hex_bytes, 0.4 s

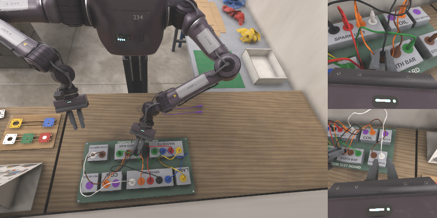R -289 659 281, 20 71 -68, -96 0 -29, 18. L -58 793 223, -28 60 -75, -94 0 35, 12. Base. Camera 1722, 8 87 49, 100 -9 0

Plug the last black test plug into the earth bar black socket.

7FE7FD7F8800800800D678058057EF7FE80780BC24800800800
